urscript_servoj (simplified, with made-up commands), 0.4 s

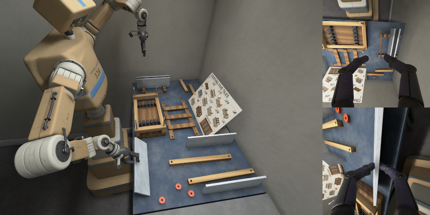R joints -35 89 -45 133 35 -41 -109, 235 -428 78, 57 -5 -82, -82 8 -57, 3, tips 0 -9 145, 0 11 146. L joints 133 21 -111 94 -84 39 69, 386 202 394, 0 0 -100, 0 100 0, 36, tips 0 27 146, 0 -26 146. Torso joints 586. Base. Camera 263 -832 821, 18 71 -68, 97 -23 2
right: servoj([-0.6133, 1.5544, -0.7844, 2.3226, 0.6035, -0.7166, -1.9048])
right: rq_move(249)
right: set_thumb([0.000, -0.009, 0.145])
right: set_index([0.000, 0.011, 0.146])
left: servoj([2.3262, 0.3609, -1.9330, 1.6482, -1.4590, 0.6795, 1.1965])
left: rq_move(181)
left: set_thumb([0.000, 0.027, 0.146])
left: set_index([0.000, -0.026, 0.146])
set_torso([0.586])
set_base([0.000, 0.000, 0.0000])

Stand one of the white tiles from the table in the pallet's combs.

right: servoj([-0.3999, 1.5944, -0.3558, 2.3049, -0.5679, -0.6615, -1.0978])
right: rq_move(255)
right: set_thumb([0.000, 0.016, 0.130])
right: set_index([0.000, -0.026, 0.121])
left: servoj([2.3270, 0.3626, -1.9308, 1.6521, -1.4591, 0.6799, 1.1996])
